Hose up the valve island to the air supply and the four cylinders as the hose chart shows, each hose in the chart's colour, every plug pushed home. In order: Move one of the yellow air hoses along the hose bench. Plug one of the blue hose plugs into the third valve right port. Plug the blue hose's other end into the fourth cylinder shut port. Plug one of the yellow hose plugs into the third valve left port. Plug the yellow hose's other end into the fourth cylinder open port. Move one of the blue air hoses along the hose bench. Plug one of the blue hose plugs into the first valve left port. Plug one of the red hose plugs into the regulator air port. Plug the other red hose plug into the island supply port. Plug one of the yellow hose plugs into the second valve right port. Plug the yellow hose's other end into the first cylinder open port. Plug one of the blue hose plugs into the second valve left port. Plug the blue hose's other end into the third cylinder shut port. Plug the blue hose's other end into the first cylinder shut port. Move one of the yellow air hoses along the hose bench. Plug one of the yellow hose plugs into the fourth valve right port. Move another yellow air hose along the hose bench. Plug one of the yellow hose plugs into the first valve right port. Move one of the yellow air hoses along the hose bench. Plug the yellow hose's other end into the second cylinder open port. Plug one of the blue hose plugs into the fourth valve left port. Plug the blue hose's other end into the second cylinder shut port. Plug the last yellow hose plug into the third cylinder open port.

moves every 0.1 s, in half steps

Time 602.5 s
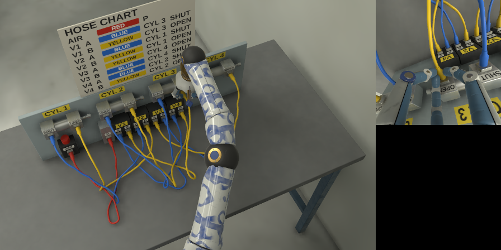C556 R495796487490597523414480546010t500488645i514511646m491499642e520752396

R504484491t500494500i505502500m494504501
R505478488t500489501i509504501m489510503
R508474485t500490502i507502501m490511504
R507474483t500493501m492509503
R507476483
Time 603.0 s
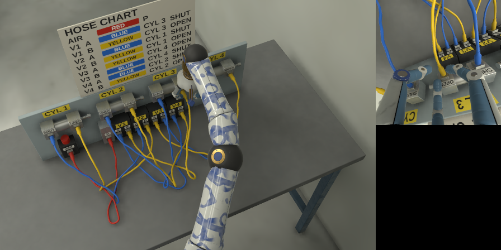C556 R497790484490597523414480546032t500476647i522513646m480510646e522748393

R504482486m498503501
R504488491t500499500
R503494494m499501500
R501498497
hold
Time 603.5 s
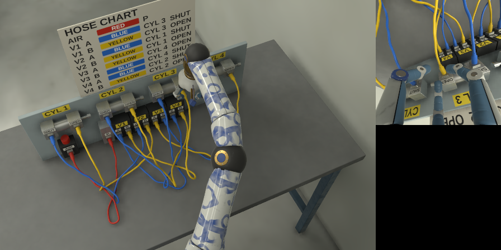C556 R498787482490597523414480546035t500474646i522513646m478513646e524746391

hold
hold
hold
R503494494
R507488483
R511480469
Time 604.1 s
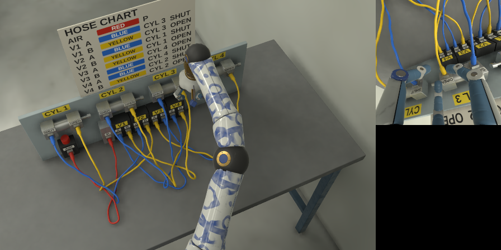C556 R499786479490597523414480546035t500474646i522513646m477513646e525745389

R512472455497496499500
R513464436494492497500
R512460421492490493500
R510462408487488493500
R505464400484484491500
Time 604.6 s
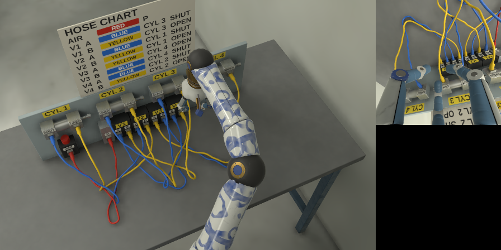C556 R502777462493598517410486541036t500474646i522513646m477513646e533735376

R503466396481480490500
R501470400482480492500
R501474413483484493500
R501478429486486494500
R499486453489490497500
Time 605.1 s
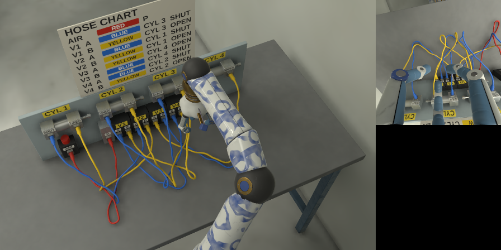C556 R502769435499600503403499526036t500474646i522513646m477513646e536726362

R500492470492494498500
R499494485
hold
hold
hold
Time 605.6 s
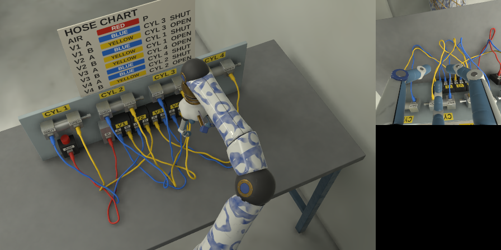C556 R502768432500600500403500525036t500474646i522513646m477513646e536725361

hold
hold
hold
hold
R500500500
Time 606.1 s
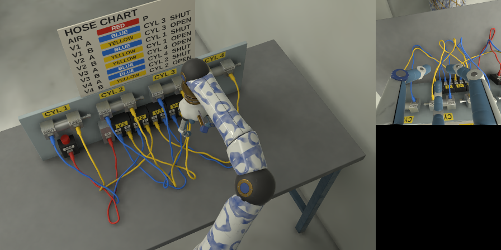C556 R502768432500600500403500525036t500474646i522513646m477513646e536725361

hold
hold
hold
hold
hold
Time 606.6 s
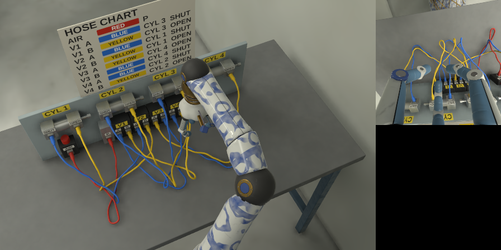C556 R502768432500600500403500525036t500474646i522513646m477513646e536725361

done
